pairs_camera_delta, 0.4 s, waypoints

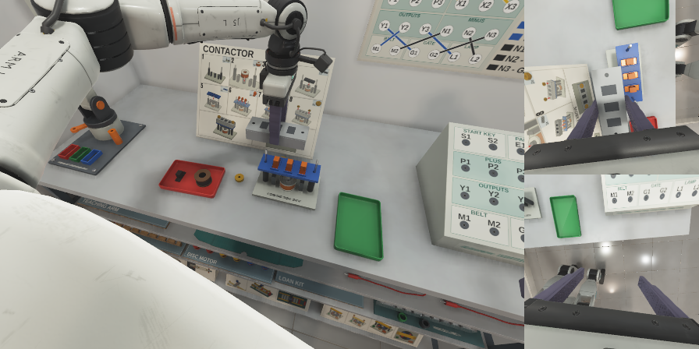R 370 155 234, 0 65 76, 87 37 -32, 128. L 41 -114 600, 0 64 76, -29 73 -62, 57. Base. Head 29 49. Camera 533, 0 -65 -76

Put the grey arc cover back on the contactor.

R: position x=+0 y=+0 z=-1 | L: position x=+30 y=+40 z=-61 rotation rx=-0.3 ry=+0.3 rz=+0.2 grip=-10 | base forward=+0 left=+0 turn_left=+0.0 | head pan=-0.1 tilt=+0.0
